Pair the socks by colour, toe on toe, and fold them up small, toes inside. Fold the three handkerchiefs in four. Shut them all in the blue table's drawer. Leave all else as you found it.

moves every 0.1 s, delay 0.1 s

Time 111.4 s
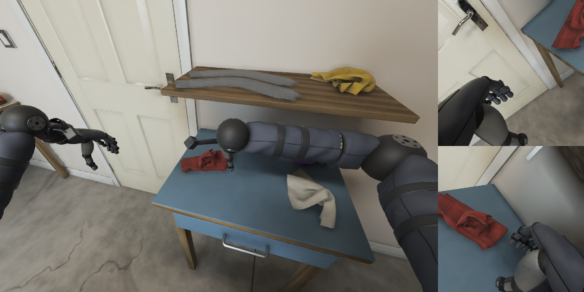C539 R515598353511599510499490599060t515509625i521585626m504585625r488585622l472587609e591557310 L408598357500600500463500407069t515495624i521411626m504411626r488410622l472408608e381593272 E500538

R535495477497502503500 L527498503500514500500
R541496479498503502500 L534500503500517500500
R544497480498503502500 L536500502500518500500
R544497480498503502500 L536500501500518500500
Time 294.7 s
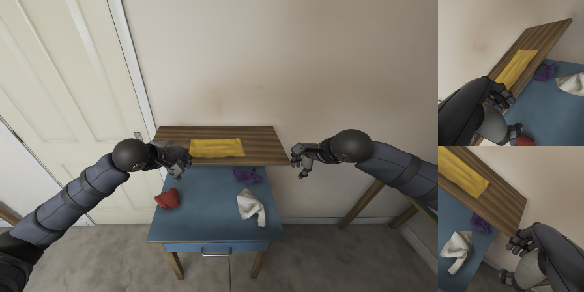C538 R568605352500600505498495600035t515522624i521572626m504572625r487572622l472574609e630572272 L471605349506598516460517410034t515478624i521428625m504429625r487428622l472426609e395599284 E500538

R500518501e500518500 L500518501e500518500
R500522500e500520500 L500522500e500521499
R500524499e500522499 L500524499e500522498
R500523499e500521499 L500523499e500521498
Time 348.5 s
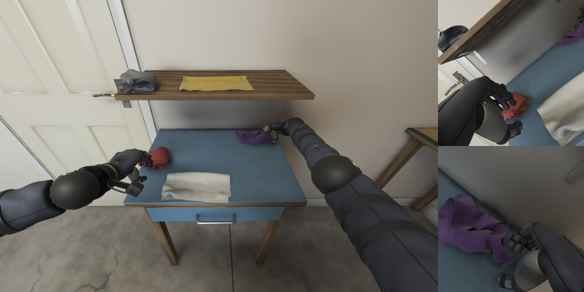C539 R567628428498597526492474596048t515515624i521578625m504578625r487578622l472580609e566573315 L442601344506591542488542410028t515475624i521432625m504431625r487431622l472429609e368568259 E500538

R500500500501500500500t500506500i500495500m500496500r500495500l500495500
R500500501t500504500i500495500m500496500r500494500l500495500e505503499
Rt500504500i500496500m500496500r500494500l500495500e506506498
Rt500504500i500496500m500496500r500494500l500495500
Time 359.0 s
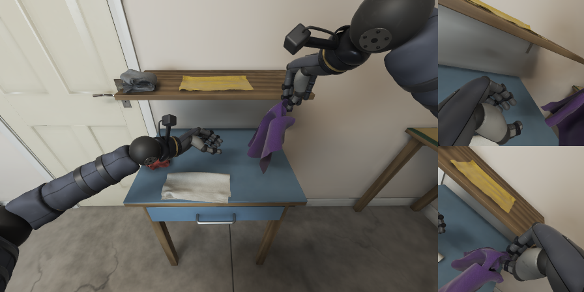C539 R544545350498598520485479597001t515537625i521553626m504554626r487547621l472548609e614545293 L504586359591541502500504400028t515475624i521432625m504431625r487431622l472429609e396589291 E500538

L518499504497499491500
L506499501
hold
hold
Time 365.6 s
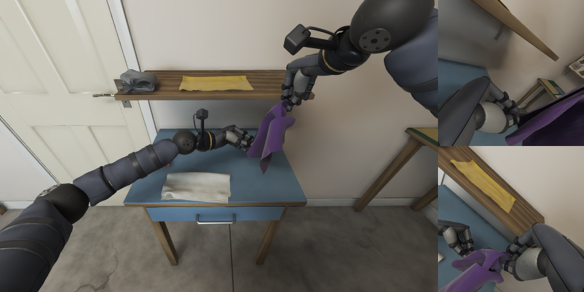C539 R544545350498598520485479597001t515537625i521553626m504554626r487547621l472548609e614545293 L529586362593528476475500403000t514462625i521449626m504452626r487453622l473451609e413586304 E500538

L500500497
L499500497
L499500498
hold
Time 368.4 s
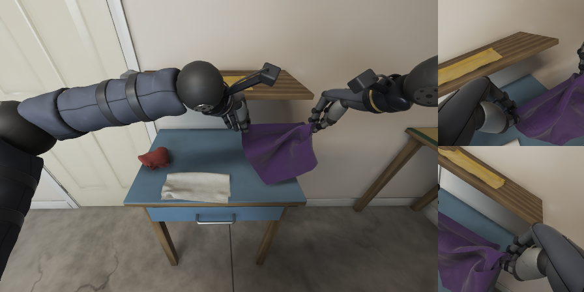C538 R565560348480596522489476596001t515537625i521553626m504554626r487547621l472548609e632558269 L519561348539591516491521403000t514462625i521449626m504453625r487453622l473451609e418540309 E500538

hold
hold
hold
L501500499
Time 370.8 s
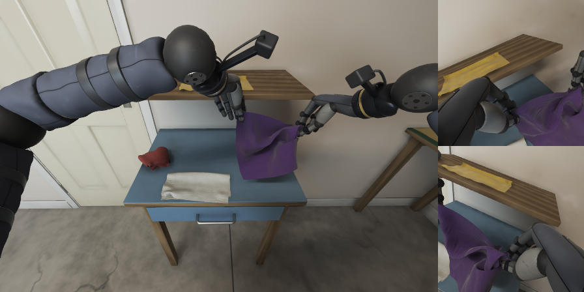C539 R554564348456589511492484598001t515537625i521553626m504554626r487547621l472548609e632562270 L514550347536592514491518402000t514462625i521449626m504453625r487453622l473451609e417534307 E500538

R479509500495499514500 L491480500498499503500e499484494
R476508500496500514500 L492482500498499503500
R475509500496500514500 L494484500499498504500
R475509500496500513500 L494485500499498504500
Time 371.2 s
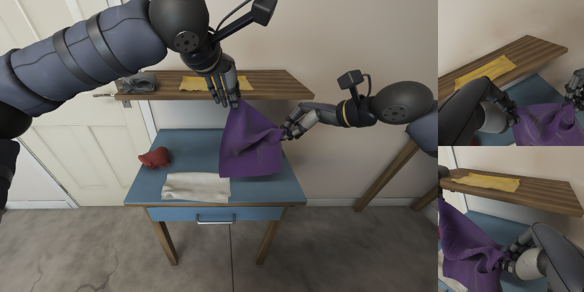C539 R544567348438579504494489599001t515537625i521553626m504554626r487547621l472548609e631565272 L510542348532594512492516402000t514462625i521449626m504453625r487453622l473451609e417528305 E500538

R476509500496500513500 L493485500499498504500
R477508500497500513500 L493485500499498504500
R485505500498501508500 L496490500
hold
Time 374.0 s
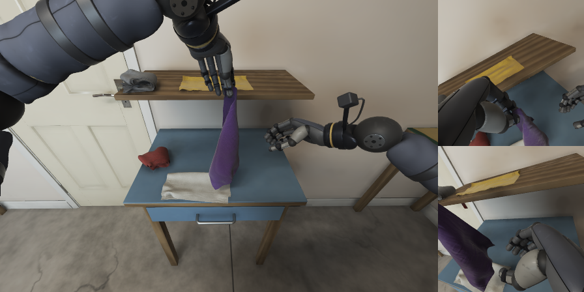C539 R540575348416555500497496600032t515523624i521570626m504571625r488571621l473573609e633571265 L507536348527596512494514401000t514462625i521449626m504453625r487453622l473451609e418524304 E500538

R514510500497501512500
R514510500498501511500
R513510500498501510500
R508506500498500507500
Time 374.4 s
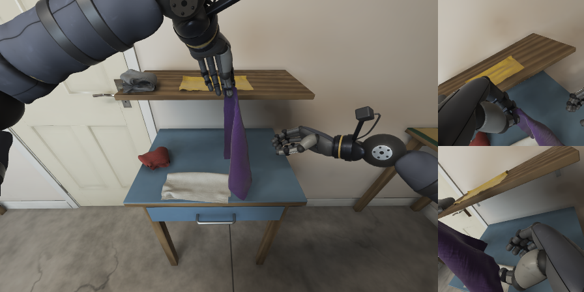C539 R546579348408539499499500600032t515523624i521570626m504571625r488571621l473573609e635572258 L507536348527596512494514401000t514462625i521449626m504453625r487453622l473451609e418524304 E500538

hold
hold
hold
hold
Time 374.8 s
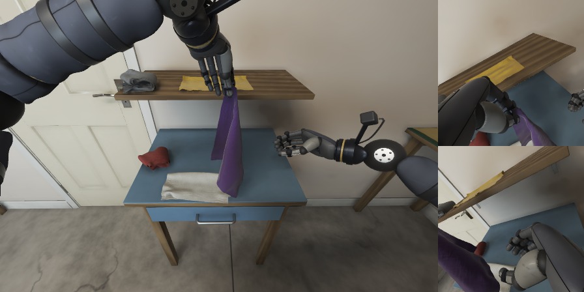C539 R547579348407538499499501600032t515523624i521570626m504571625r488571621l473573609e636573258 L507536348527596512494514401000t514462625i521449626m504453625r487453622l473451609e419524304 E500538

hold
hold
hold
hold
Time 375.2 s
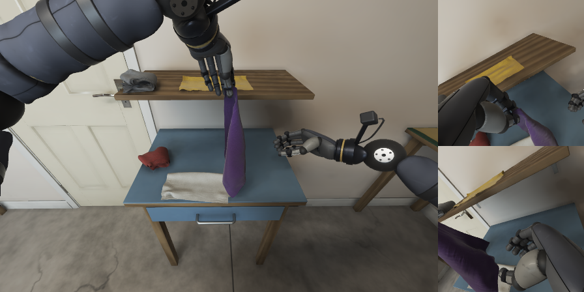C539 R546579348407538499499501600032t515523624i521570626m504571625r488571621l473573609e636573258 L507536348527596512494514401000t514462625i521449626m504453625r487453622l473451609e419524304 E500538

R500500500
hold
hold
hold
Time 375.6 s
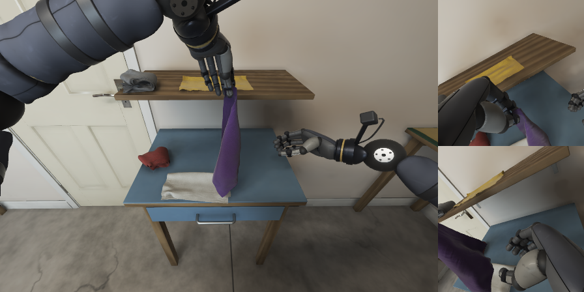C539 R546579348407538499499501600032t515523624i521570626m504571625r488571621l473573609e636573258 L507536348527596512494514401000t514462625i521449626m504453625r487453622l473451609e419524304 E500538

hold
hold
hold
hold
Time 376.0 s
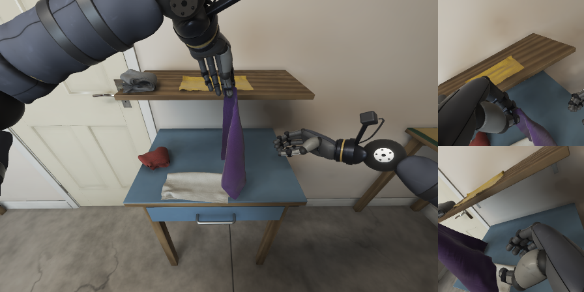C539 R546579348407538499499501600032t515523624i521570626m504571625r488571621l473573609e636573258 L507536348527596512494514401000t514462625i521449626m504453625r487453622l473451609e419524304 E500538

hold
hold
hold
hold
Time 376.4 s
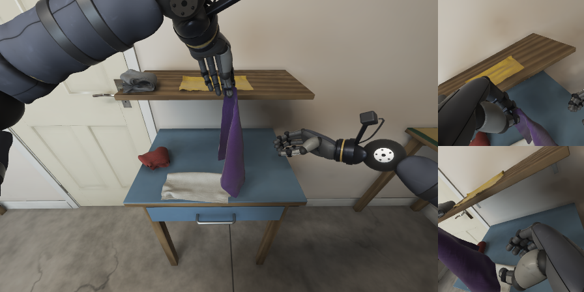C539 R546579348407538499499501600032t515523624i521570626m504571625r488571621l473573609e636573258 L507536348527596512494514401000t514462625i521449626m504453625r487453622l473451609e419524304 E500538

hold
hold
hold
hold
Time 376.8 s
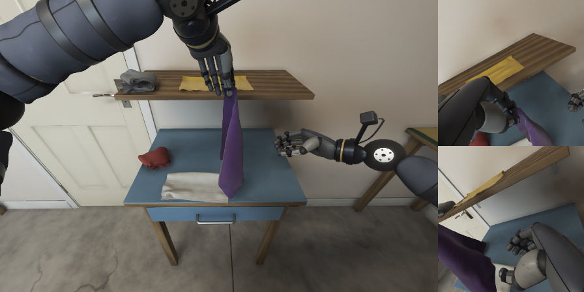C539 R546579348407538499499501600032t515523624i521570626m504571625r488571621l473573609e636573258 L507536348527596512494514401000t514462625i521449626m504453625r487453622l473451609e419524304 E500538

hold
hold
hold
hold
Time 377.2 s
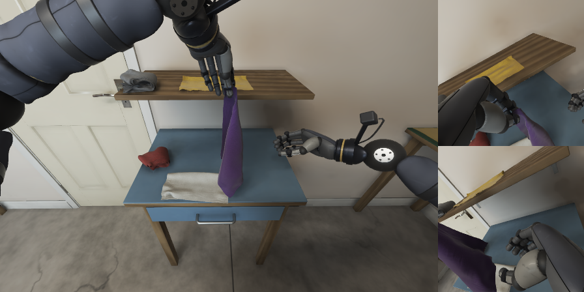C539 R546579348407538499499501600032t515523624i521570626m504571625r488571621l473573609e636573258 L507536348527596512494514401000t514462625i521449626m504453625r487453622l473451609e419524304 E500538

hold
hold
hold
hold
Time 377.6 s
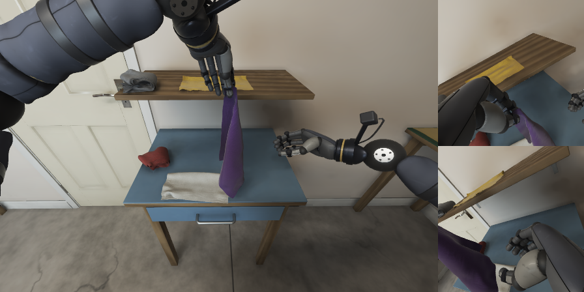C539 R546579348407538499499501600032t515523624i521570626m504571625r488571621l473573609e636573258 L507536348527596512494514401000t514462625i521449626m504453625r487453622l473451609e419524304 E500538

hold
hold
hold
hold
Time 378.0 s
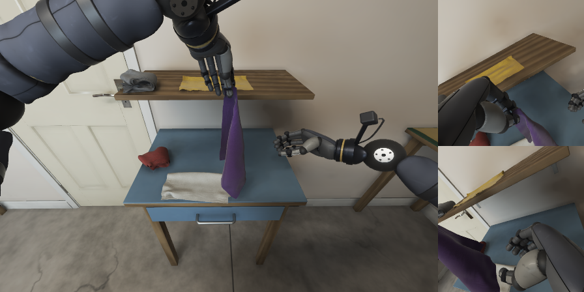C539 R546579348407538499499501600032t515523624i521570626m504571625r488571621l473573609e636573258 L507536348527596512494514401000t514462625i521449626m504453625r487453622l473451609e419524304 E500538

hold
hold
hold
hold
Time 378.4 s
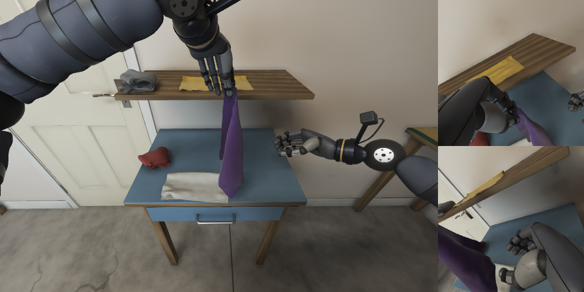C539 R546579348407538499499501600032t515523624i521570626m504571625r488571621l473573609e636573258 L507536348527596512494514401000t514462625i521449626m504453625r487453622l473451609e419524304 E500538

hold
hold
hold
hold
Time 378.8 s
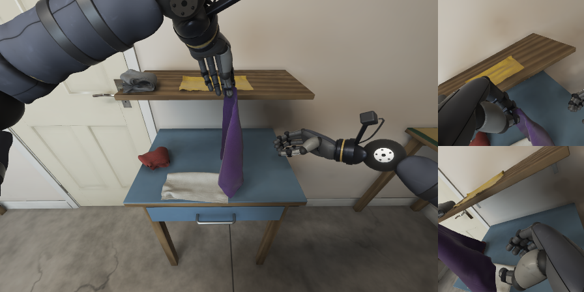C539 R546579348407538499499501600032t515523624i521570626m504571625r488571621l473573609e636573258 L507536348527596512494514401000t514462625i521449626m504453625r487453622l473451609e419524304 E500538

hold
hold
hold
hold
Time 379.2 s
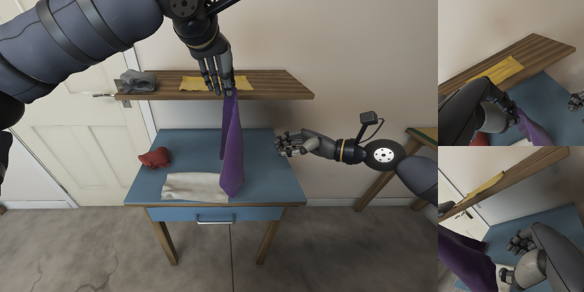C539 R546579348407538499499501600032t515523624i521570626m504571625r488571621l473573609e636573258 L507536348527596512494514401000t514462625i521449626m504453625r487453622l473451609e419524304 E500538

hold
hold
hold
L500500500500503500500
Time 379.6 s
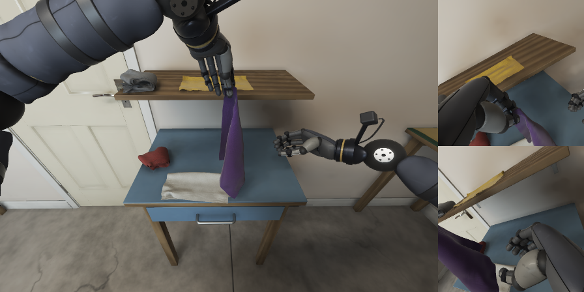C539 R546579348407538499499501600032t515523624i521570626m504571625r488571621l473573609e636573258 L507536348527596512493514401000t514462625i521449626m504453625r487453622l473451609e418524304 E500538

L500500500500506500500
L499500500500509500500
L499500500500511500500
L499500500501512501500
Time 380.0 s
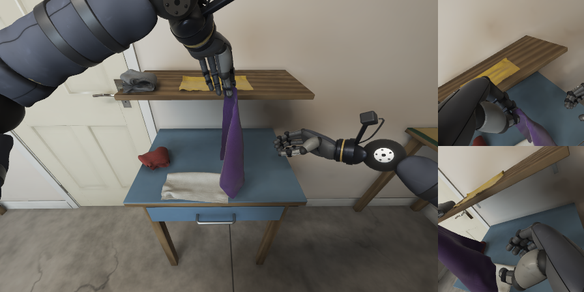C539 R546579348407538499499501600032t515523624i521570626m504571625r488571621l473573609e636573258 L507536348528596508479514403000t514462625i521449626m504453625r487453622l473451609e416527304 E500538

L500499500501513501500
L500499500500515500500
L500500501500516500500
L499500501501517500500
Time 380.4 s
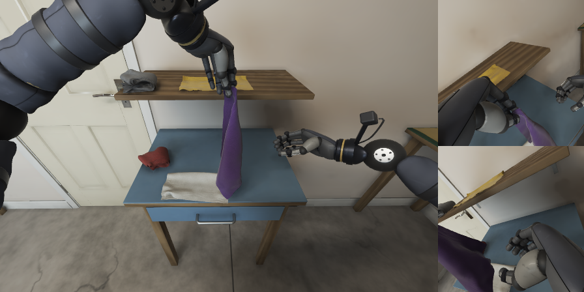C539 R546579348407538499499501600032t515523624i521570626m504571625r488571621l473573609e636573258 L507536348528596503460514409000t514462625i521449626m504452626r487453622l473451609e414531305 E500538

L500500501501518500500
L500500501500519500500e500508503
L501500500500519501500
L500500500501519501500
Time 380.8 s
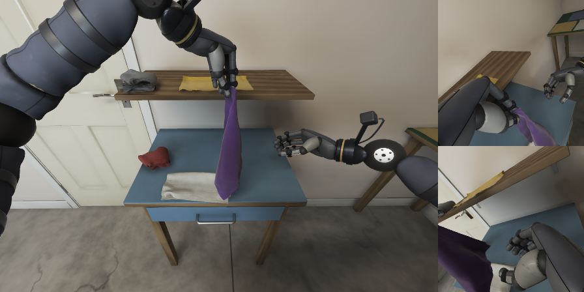C539 R546579348407538499499501600032t515523624i521570626m504571625r488571621l473573609e636573258 L507536348527596496437515424000t514462625i521449626m504452626r487453622l473451609e414535306 E500538

L500500501501520501500
L500500501500519500500
L501500500500518500500
L500500500501518501500
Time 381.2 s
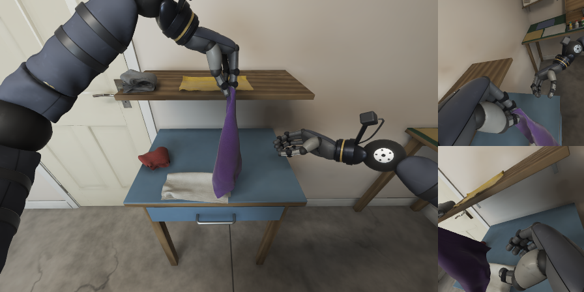C539 R546579348407538499499501600032t515523624i521570626m504571625r488571621l473573609e636573258 L507536348524596488416515448000t514462625i521449626m504452626r487453622l473451609e418539309 E500538

L500500500501517501500
L501500501500515500500
L501500501500514500500
L500500500501513501500
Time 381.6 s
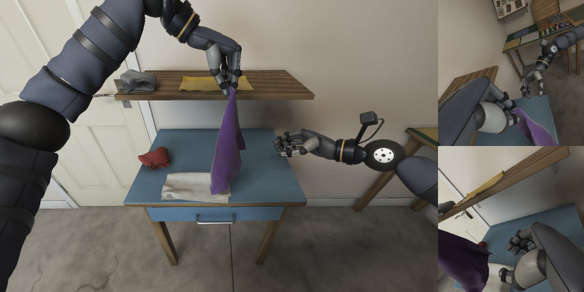C539 R546579348407538499499501600032t515523624i521570626m504571625r488571621l473573609e636573258 L507536348521597484407514466000t514462625i521449626m504452626r487453622l473451609e424540311 E500538

L500500500501511501500
L500499500500509500500
L500499500500508500500
hold
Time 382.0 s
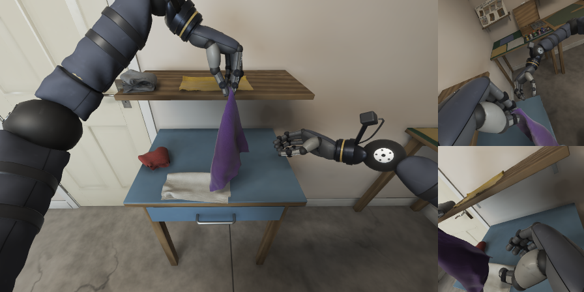C539 R546579348407538499499501600032t515523624i521570626m504571625r488571621l473573609e636573258 L507536348518597482403514481000t514462625i521449626m504452626r487453622l473451609e428540312 E500538

hold
L500500499500500500500
hold
hold
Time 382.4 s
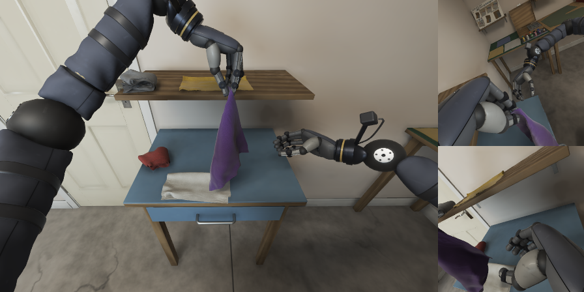C539 R546579348407538499499501600032t515523624i521570626m504571625r488571621l473573609e636573258 L507536348517597482403514482000t514462625i521449626m504452626r487453622l473451609e429540312 E500538

hold
hold
hold
hold
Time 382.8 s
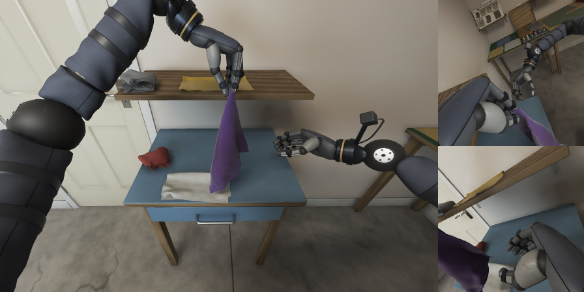C539 R546579348407538499499501600032t515523624i521570626m504571625r488571621l473573609e636573258 L507536348517597482403514482000t514462625i521449626m504452626r487453622l473451609e429540312 E500538

hold
hold
hold
hold
R498500501
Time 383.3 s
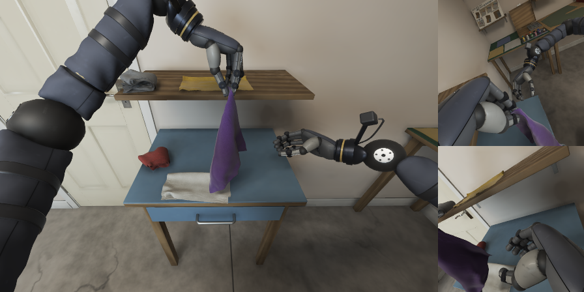C539 R546579348407538499499501600032t515523624i521570626m504571625r488571621l473573609e636573258 L507536348517597482403514482000t514462625i521449626m504452626r487453622l473451609e429540312 E500538

R491503504500499502500
R484505508500497505500
R480507511500496506500
R480506511500497506500
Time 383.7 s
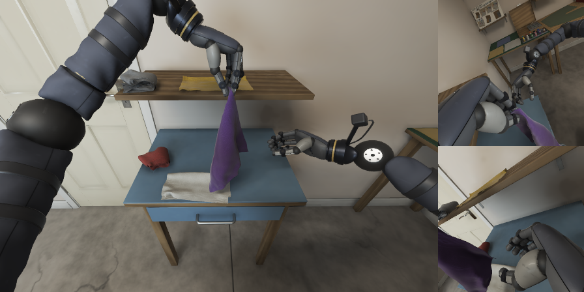C539 R539581351405531495494500600032t515523624i521570626m504571625r488571621l473573609e632578263 L507536348517597482403514482000t514462625i521449626m504452626r487453622l473451609e429540312 E500538

R480506510500497506500
R481506510499497505500e488513517
R481506511499497505500
R481506510500497506500
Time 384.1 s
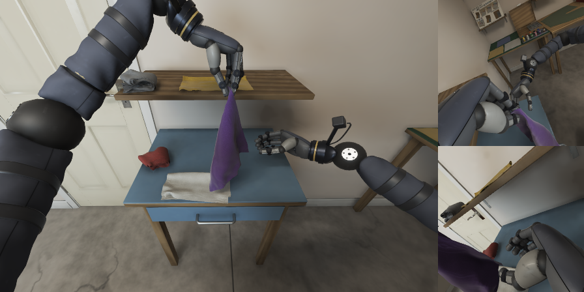C539 R532583355404524490490501600032t515523624i521570626m504571625r488571621l473573609e626585271 L507536348517597482403514482000t514462625i521449626m504452626r487453622l473451609e429540312 E500538

R482505506500497505500
R484503502500497503500
R486501500500497503500
R486501499499497503500
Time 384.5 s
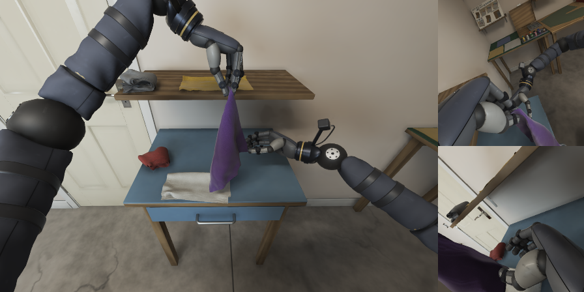C539 R524585357403518485485500599032t515523624i521570626m504571625r488571621l473573609e621591275 L507536348517597482403514482000t514462625i521449626m504452626r487453622l473451609e429540312 E500538

R486501500499497503500
R486501500500497503500
R491501500
hold
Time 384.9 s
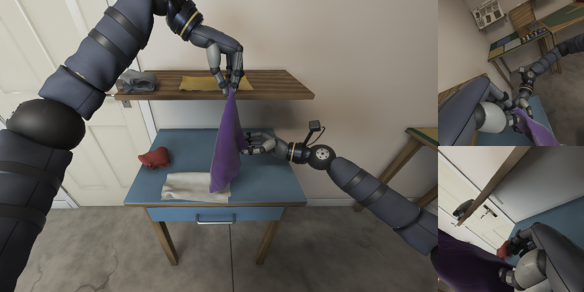C539 R519585356403514481481500598032t515523624i521570626m504571625r488571621l473573609e617594278 L507536348517597482403514482000t514462625i521449626m504452626r487453622l473451609e429540312 E500538

hold
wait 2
R500500499t500505500i500495500m500496500r500497500l500496500
Rt500506500i500494500m500495500r500496500
R501500498i500494500m500495500r500496500l500495500
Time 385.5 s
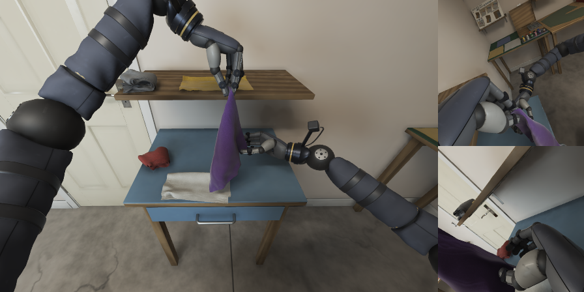C539 R519585356403515482481500598027t515526624i521568626m504569625r488569621l473571609e618594278 L507536348517597482403514482000t514462625i521449626m504452626r487453622l473451609e429540312 E500538

Rt500505500i500494500m500495500r500496500l500495500
R500500498t500504500i500494500m500495500r500496500l500495500
R500500498t500504500i500494500m500495500r500496500l500495500
Rt500504500i500494500m500495500r500496500l500495500
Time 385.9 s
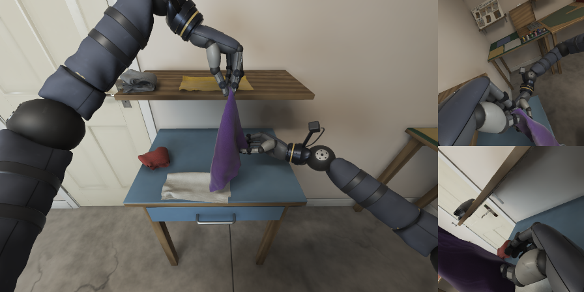C539 R520585355403514482481500598014t515532624i521560626m504562625r488564621l473565609e618594277 L507536348517597482403514482000t514462625i521449626m504452626r487453622l473451609e429540312 E500538

R500499499t500504500i500494500m500495500r500496500l500495500
R500499498t500504500i500493500m500495500r500496500l500495500
R501500498t500505500m500495500r500496500l500495500
R501500498t500505500m500495500r500496500l500495500
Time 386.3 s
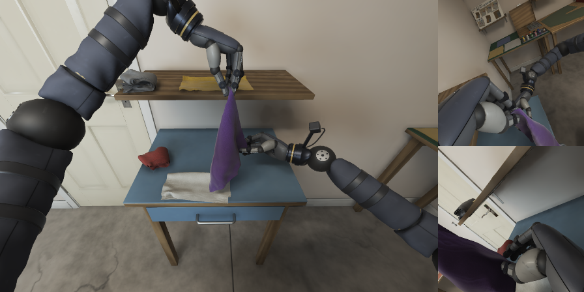C539 R520585355403515482482500598003t515536624i521553626m504556625r488559621l472559609e619594277 L507536348517597482403514482000t514462625i521449626m504452626r487453622l473451609e429540312 E500538

R500500498t500505500i500494498m500495500r500496500l500495500
Rt499506500m500495500r500496500l500495500
Rt500507499m500495499r500496500l500494500
Rt500506498m500499499r500492500
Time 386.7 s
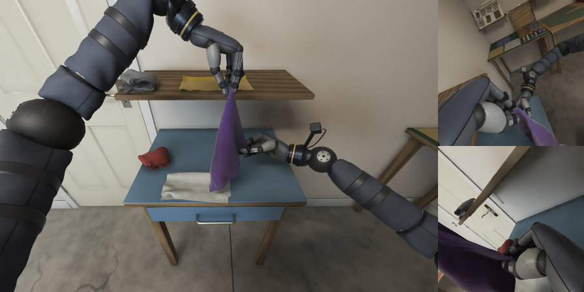C539 R520585354403515482482500598000t514539626i522551626m504550626r488554621l472551610e619594276 L507536348517597482403514482000t514462625i521449626m504452626r487453622l473451609e429540312 E500538

Rt501511496i498493497m500498498
Rt502515494i498491496m500497498
Rt502516495
Ri499490497
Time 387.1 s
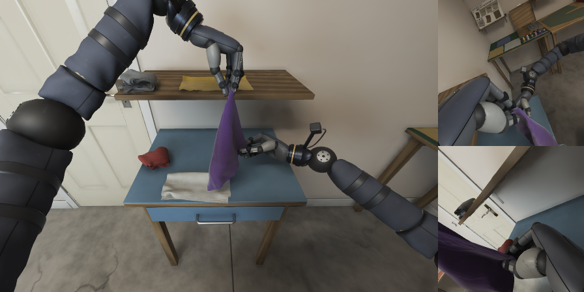C539 R520585354403515482481500598000t514540625i521551626m504550625r487547621l472549609e619594276 L507536348517597482403514482000t514462625i521449626m504452626r487453622l473451609e429540312 E500538

hold
hold
hold
hold
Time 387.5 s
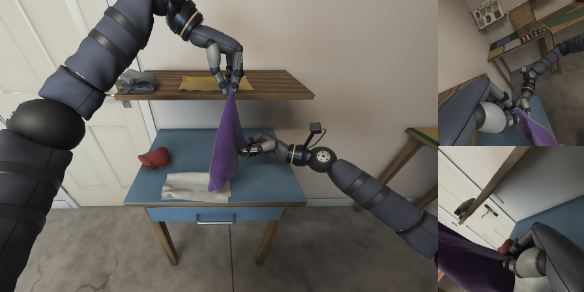C539 R520585354403515482481500598000t514540625i521551626m504550625r488547621l472549609e619594276 L507536348517597482403514482000t514462625i521449626m504452626r487453622l473451609e429540312 E500538

hold
hold
hold
hold
hold
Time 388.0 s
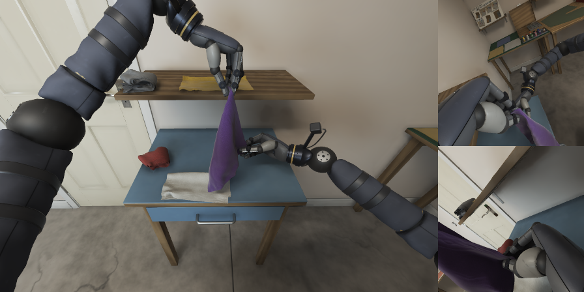C539 R520585354403514482481500598000t514540625i521551626m504550625r488547621l472549609e619594276 L507536348517597482403514482000t514462625i521449626m504452626r487453622l473451609e429540312 E500538

hold
hold
R509494498501501495500 L500500500499495499500
R518488496503501489500 L501501499498489498500e486501497
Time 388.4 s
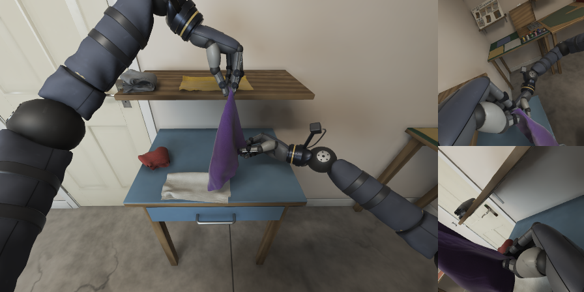C539 R521584354403517482482500598000t514540625i521551626m504550625r488547621l472549609e620592276 L507536348518597482403514479000t514462625i521449626m504452626r487453622l473451609e428540312 E500538

R522484496504501486500 L501501498498487498500
R522485495504501486500 L501500497498486498500
R522486496504502487500 L502501498498486498500
R521487496504502487500e512475492 L502501499498487498500
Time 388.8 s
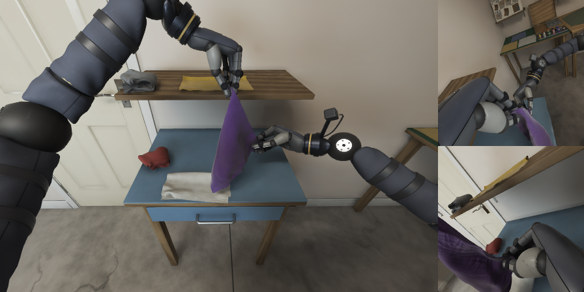C539 R531579353408537486484498599000t514540625i521551626m504550625r488547621l472549609e627580273 L509537347525595483410516459000t514462625i521449626m504452626r487453622l473451609e421541310 E500538

R521486496504501486500 L501501499498487498500
R521485495504501486500 L501501498498487498500
R520486495504501487500 L501501498498487498500
R520486496504501487500 L502502498498487498500
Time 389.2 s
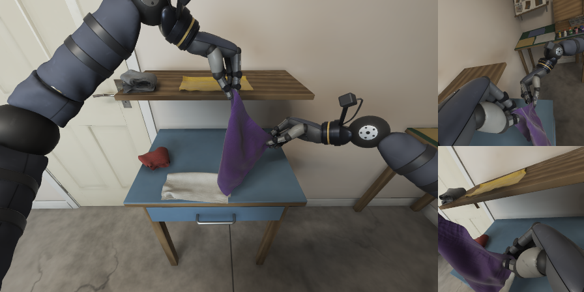C539 R541574351418556491485494599000t514540625i521551626m504550625r488547621l472549609e631572270 L509537347530594486421517442000t514462625i521449626m504452626r487453622l473451609e417541309 E500538

R519489495504502487500 L503506498499487498500
R518491494504503487500 L503511496499487497500
R517492493504503486500 L503514495499488497500
R517492493504503486500 L504514496499488497500
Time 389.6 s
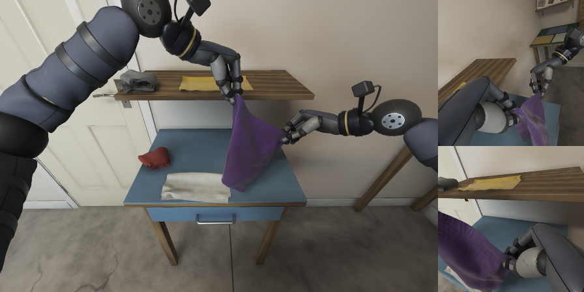C539 R549570349430572498488491599000t514540625i521552626m504550625r488547621l472549609e633566266 L511541346537593491434519427000t514462625i521449626m504452626r487453622l473451609e412542307 E500538

R517493494504503487500 L504514496499488497500
R517493494504503487500 L504514496499488497500e492499496
R517493493504503487500 L504514496499487498500
R517493493504503486500 L504513496499487497500
